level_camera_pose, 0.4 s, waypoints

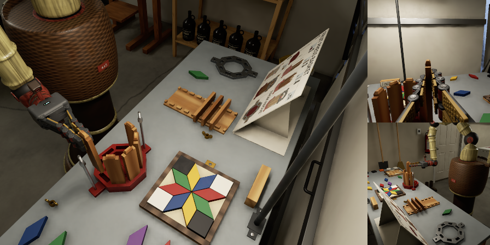R -241 517 388, 76 0 -65, -65 0 -76, 11. Base. Camera 719, 2 75 66, 100 -3 0
R440629347576500435435500424011 B500500500

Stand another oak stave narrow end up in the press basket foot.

R440635347576501435435500424000
